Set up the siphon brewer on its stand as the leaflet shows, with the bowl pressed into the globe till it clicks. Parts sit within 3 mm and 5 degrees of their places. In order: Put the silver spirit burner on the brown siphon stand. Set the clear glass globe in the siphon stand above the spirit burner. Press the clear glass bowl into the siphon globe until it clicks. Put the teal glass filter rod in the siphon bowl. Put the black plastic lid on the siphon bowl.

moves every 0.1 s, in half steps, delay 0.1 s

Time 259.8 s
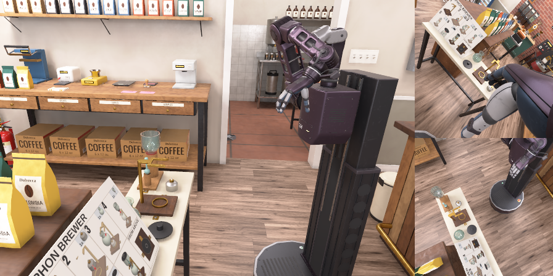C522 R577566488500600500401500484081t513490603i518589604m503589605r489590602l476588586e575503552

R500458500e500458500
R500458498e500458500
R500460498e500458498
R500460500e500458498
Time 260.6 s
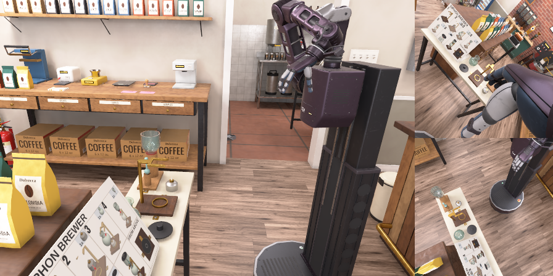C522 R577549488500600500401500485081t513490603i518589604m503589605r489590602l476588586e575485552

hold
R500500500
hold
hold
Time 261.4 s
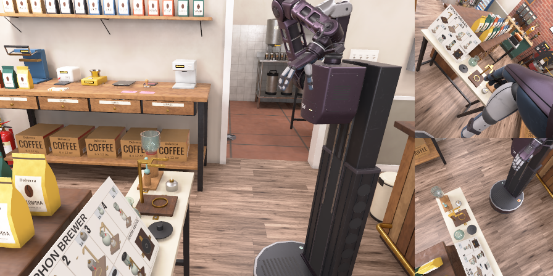C522 R577547488500600500401500485081t513490603i518589604m503589605r489590602l476588586e575482551

B520526495
B526534493
B530541491
B534546490
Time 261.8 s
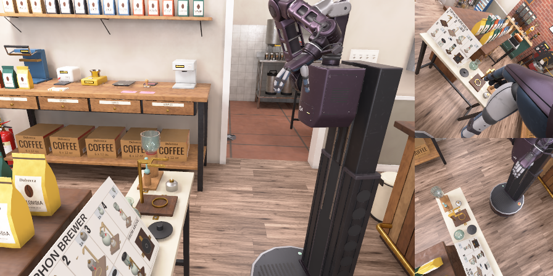C522 R569547476500600500401500486081t513490603i518589604m503589605r489590602l476588586e569482540

B538550489
B541553488
B541554488
B541555488
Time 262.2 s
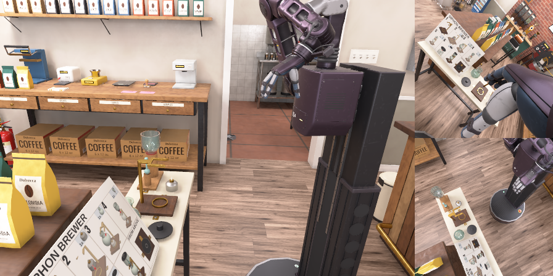C522 R554547454500600500401500490081t513490603i518589604m503589605r489590602l476588586e557481520

B540553489
B538551489
B534546490
B531540491
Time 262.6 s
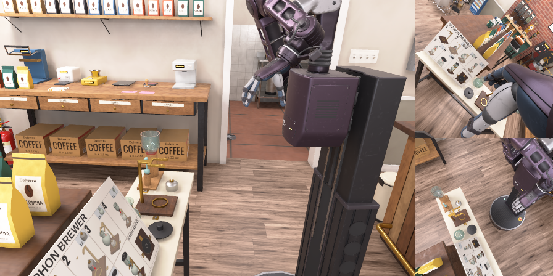C522 R538548432500600500400500493081t513490603i518589604m503589605r489590602l476588586e543481498

B526533493
B519526494
B513518496
B507509498
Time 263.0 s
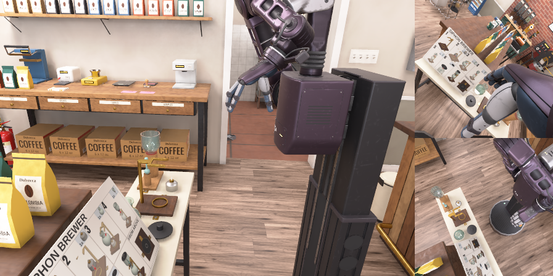C522 R528548419500600500400500495081t513490603i518589604m503589605r489590602l476588586e534481483

hold
hold
hold
hold
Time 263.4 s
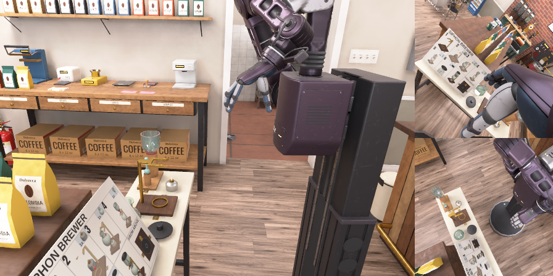C522 R528547419500600500400500495081t513490603i518589604m503589605r489590602l476588586e532481481

hold
R484506503500502500500e506496508
R465510514498506502500e513490519
R443518527496510502500e517488527
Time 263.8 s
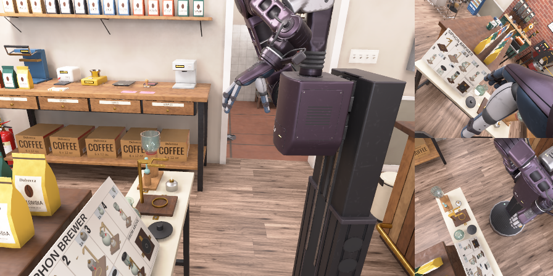C522 R525548419500600500400500496081t513490603i518589604m503589605r489590602l476588586e532481482

R424524534494512502500t500501500i500499500r500499500e498496532
R412528544494514504500m500499500e476508537
R409532550494516504500t500502501l500499500e464516540
R413536556494516504500t500500501e464520544
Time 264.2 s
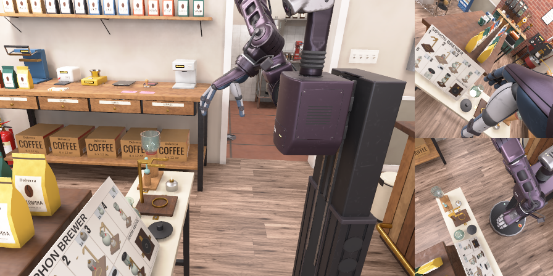C522 R512552425498600496400498504081t513491603i518588604m503589605r489589602l476588586e532481488

R419538560494516504500m500499500e464522546
R427540567494516504500l500499501e466524548
R431544571494516504500i500499501m500499500r500499500l500498501e467526552
R436544573494516504500t500501501l500498501e471528555
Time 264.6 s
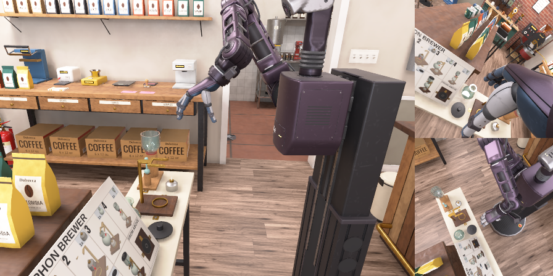C522 R493562440496600491401497517081t513491603i518588604m503588605r489589602l476587586e524485498

R442546577494516504500l500501500e473530557
R450548582494516506500l500500501e477534561
R456552584494516506500t500501500i500499500r500499500l500501500e479538563
R464554584494516504500t499500500m500499500e474554575
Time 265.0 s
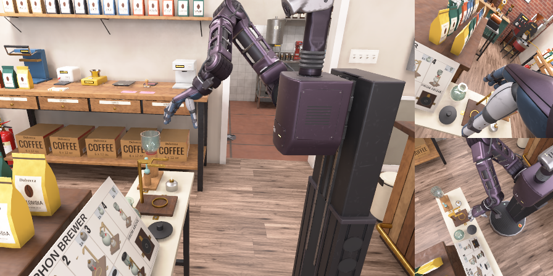C522 R481572457492599487404496528081t513492604i518587605m503588605r490588602l476586587e518492510

R468554585494516504500e476566585
R472556587496516504500m500499500
R476558587496516504500t500501500m500499500l500499500e496568582
R482560585494516504500e504582590
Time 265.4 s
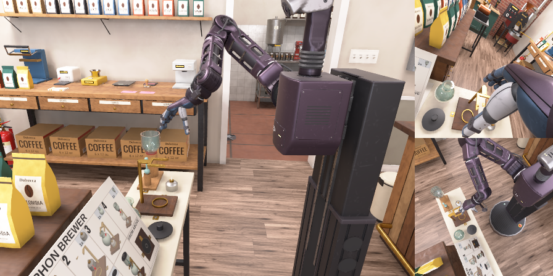C522 R474583475488598484408495538081t512492604i518586605m503587605r490587602l476586587e514504527

R486562585494516504500i500499500m500499500r500499500e514590591
R490562586494516504500l501499501e524592583
R492566584494516504500m500499500r500499500l501498501e536602584
R494568582494514504500l500499501e546608576
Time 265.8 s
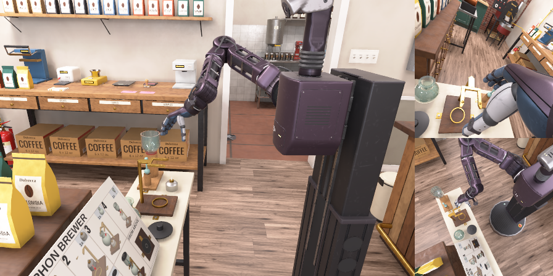C522 R470596493484597480413496549080t512493604i518585605m503586605r490586602l477585587e517522545

R494572582494516504500t500501500m500499500r500499500e557606571
R496572578494516504500e558594553
R498576576496516504500i500499500e556580543
R499578572494516504500
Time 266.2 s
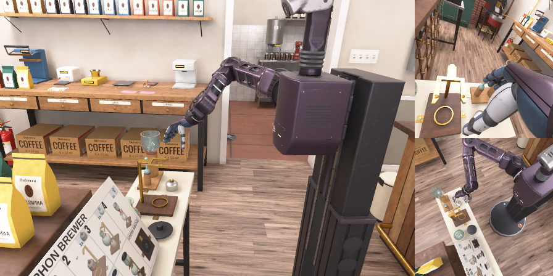C522 R469612510480595478419496558078t512494604i518585605m503585605r490585602l476584588e527543559

R501582570494516504500m500499500r500499500e541550518
R499586564494516504500
R497588558494516504500t500501500m500499500
R495592554494516504500
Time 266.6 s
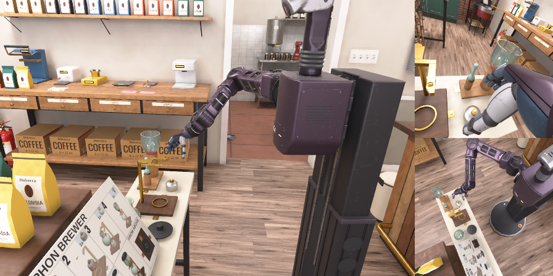C522 R469627523476594476425497566077t512494604i518584605m503584605r490585602l476584588e535554563

R496594546494516504500i500499500m500499500r500499500l500499500
R492594536494514504500e487552485
R491590526494514502500
R493570516496510502500l500499501
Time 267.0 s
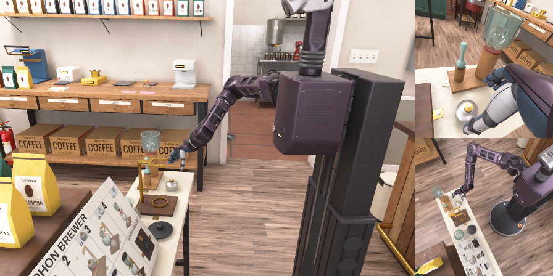C522 R467649534471592475434499575075t512495604i518583605m503583605r490584602l477583588e533563562

R494546508498508502500
R498520504l500499500
R500506500l500501500
hold
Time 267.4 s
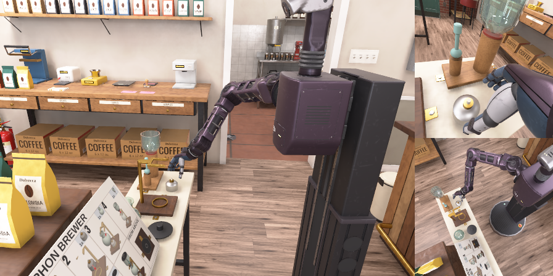C522 R466658536469592474437500578075t512495604i518583605m503583605r490584602l477581589e530569559

hold
hold
hold
R500496496
hold
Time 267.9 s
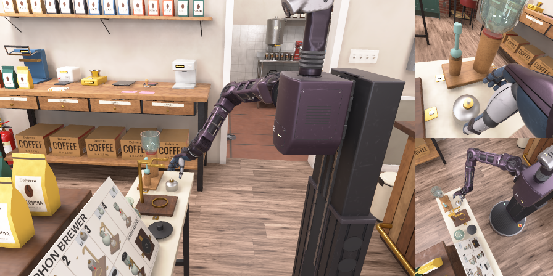C522 R466658536469592475437500578075t512495604i518583605m503583605r490584602l476583588e530570558

hold
hold
R496512496
R492530494e495528488
R488546489
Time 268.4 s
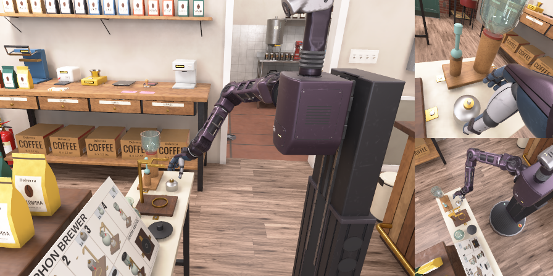C522 R466657536469592475437500578075t512495604i518583605m503583605r490584602l476583588e530570558

R485552487500500502500
R485546485e489544473
R491534488e495536480
R496518494
